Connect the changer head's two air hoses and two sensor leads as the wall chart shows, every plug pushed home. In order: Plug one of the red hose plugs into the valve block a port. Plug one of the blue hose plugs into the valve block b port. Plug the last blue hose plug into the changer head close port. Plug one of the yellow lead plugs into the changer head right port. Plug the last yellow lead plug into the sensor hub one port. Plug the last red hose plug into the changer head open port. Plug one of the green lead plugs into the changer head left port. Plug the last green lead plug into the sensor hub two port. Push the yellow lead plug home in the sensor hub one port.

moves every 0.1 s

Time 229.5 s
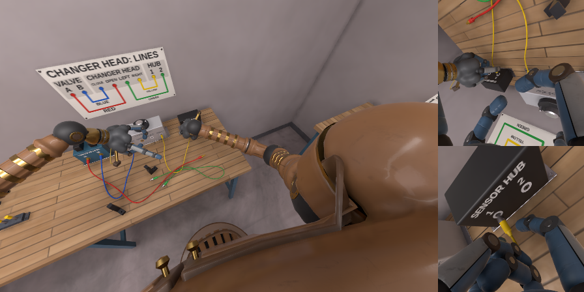C554 R444691417471574560533567433000t500527636i524500679m500476592r475500679e562650340 L400651363539579548450562439025t500522663i646500658m500477663r355500659e329593234

Rt500507486
Rt500507487
hold
Rt500507486
Rt500507485
hold
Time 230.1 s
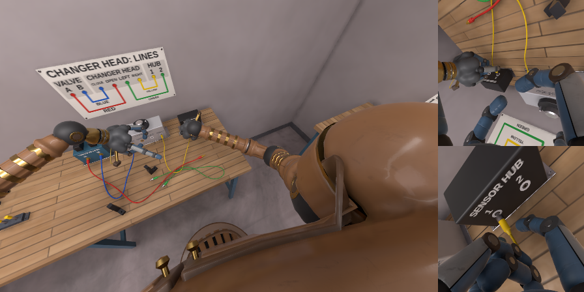C554 R444691417471574560532567433000t500528637i524500679m500476591r475500679e563650339 L400651363539579548450562439025t500522663i646500658m500477663r355500659e329593234

R502499500
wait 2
Rt500507487
hold
Ri493500500r507500500
hold
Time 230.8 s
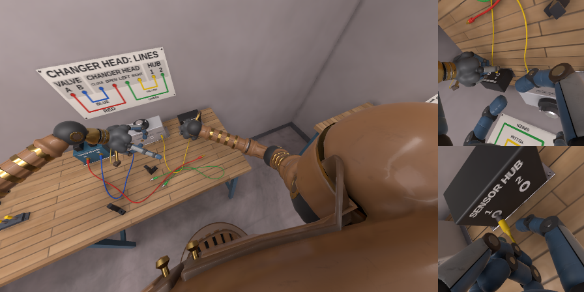C554 R445691417471574560532567433000t500528637i523500680m500477592r476500679e563650339 L400651363539579548450562439025t500522663i646500658m500477663r355500659e329593234

Rt500506486i493500500r507500500
Rt500506485i491500498r508500499
Ri490500496r509500498
Ri489500495r510500496
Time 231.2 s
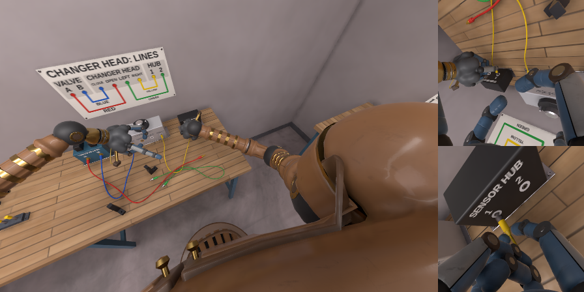C554 R445691417471574560532567433000t500528636i512500678m500476591r486500679e563650339 L400651363539579548450562439025t500522663i646500658m500477663r355500659e329593234

Ri491500496r511500495
Rt500507486i490500495r512500494
Rt500507487i489500495r512500494
Rt500507486i488499493r514500492
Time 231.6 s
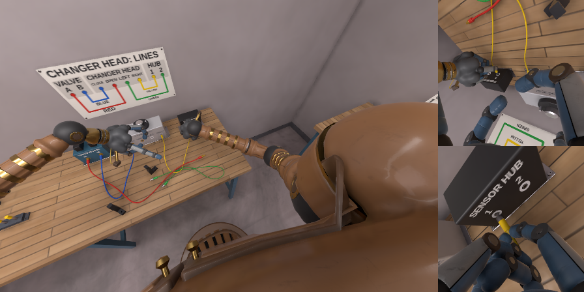C554 R445691417471574560532567433000t500528637i509500677m500476592r489500678e563650339 L400651363539579548450562439025t500522663i646500658m500477663r355500659e329593234

Rt500506485i486499492r515500491
Rt500507486i485499491
Rt500506488
R501498500
R501497500
R500497501
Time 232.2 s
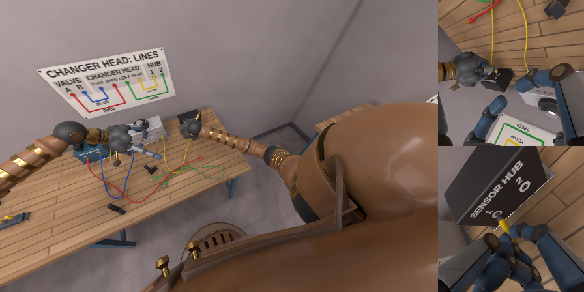C554 R445690417471574560532567433000t500528637i509500677m500476592r489500678e563650339 L400651363539579548450562439025t500522663i646500658m500477663r355500659e329593234

R500498503
R499499504
R498499505
R498499505
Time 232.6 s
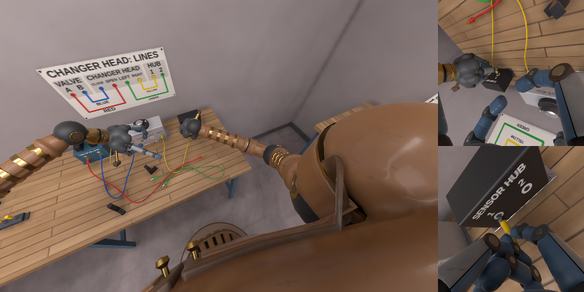C554 R444690418471575560532567433000t500527637i509503677m500477593r489503678e562649341 L399651363539579548450562439025t500522663i646500658m500477663r355500659e329593234

R499499506
R499499507
R498499508i490492494r514492492
R498499508t500507486i487489492r515489491
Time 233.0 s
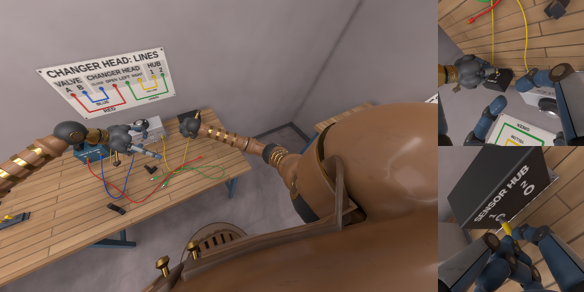C554 R443690419471575560532566433000t500528637i509506677m500476592r489506678e561649342 L399651363539579548450562439025t500522663i646500658m500477663r355500659e329593234

Rt500507485i485489491r515489491
Rt500507486
R500499507t500506489i485489491r515489491
Ri485490491r515489491
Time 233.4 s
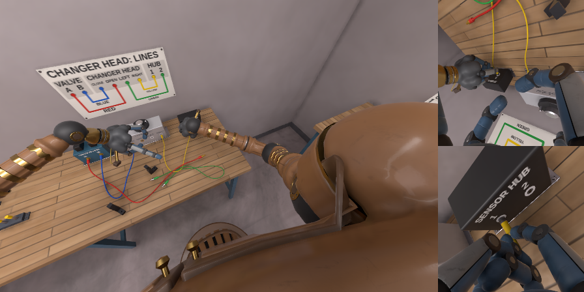C554 R443690420471575560532566432000t500528637i509503677m500477593r489503678e561648343 L399651363539579548450562439025t500522663i646500658m500477663r355500659e329593234

hold
hold
hold
R500500504
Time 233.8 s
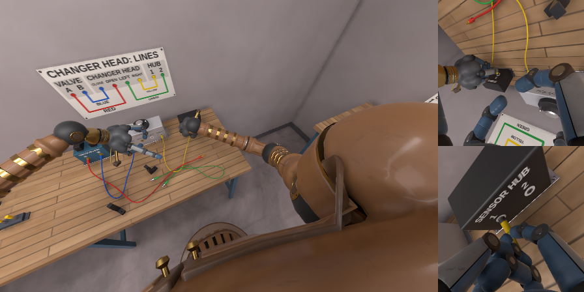C554 R443690420471575560532566432000t500528637i509502677m500477592r489502678e561648343 L399651363539579548450562439025t500522663i646500658m500477663r355500659e329593235

R501500501
R502501500
R502500499
R502500499
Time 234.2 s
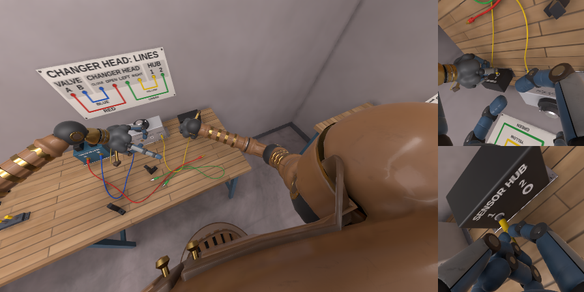C554 R444690418471575560532567433000t500528637i509497677m500477593r489497678e562649341 L399651363539579548450562439025t500522663i646500658m500477663r355500659e329593234

hold
R501500500
hold
Rt500507486i492506495r511506494
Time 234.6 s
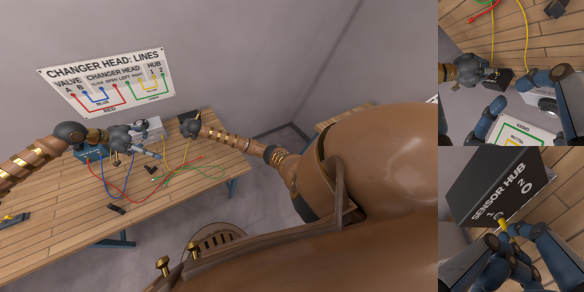C554 R444690418471574560532567433000t500528637i509495677m500477593r489495678e562650340 L400651363539579548450562439025t500522663i646500658m500477663r355500659e329593234

Rt500506489i488510492r514510492
Ri485510491r515511491
Ri485509490r515509490
Rt500506488i486505491r515506491
